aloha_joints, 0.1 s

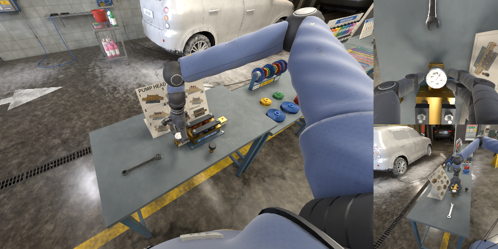R joints 102 33 -111 121 -73 1 162, 628 -113 83, 0 0 -100, 97 25 0, 53, tips 0 -39 177, 15 37 178, -15 37 178. Torso joints 719. Base. Head -15 46. Camera 135 -26 696, 67 -18 -72, -26 -97 0
[1.773, 0.576, -1.934, 2.109, -1.274, 0.009, 2.821, 0.35, 0.000, -0.039, 0.177, 0.015, 0.037, 0.178, -0.015, 0.037, 0.178, 0.719, 0.000, 0.000, 0.000, -0.261, 0.805]

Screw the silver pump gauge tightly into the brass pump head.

[1.792, 0.574, -1.957, 2.111, -1.253, 0.017, 2.488, 0.35, 0.000, -0.039, 0.177, 0.015, 0.038, 0.178, -0.015, 0.037, 0.178, 0.718, 0.000, 0.000, 0.000, -0.261, 0.805]
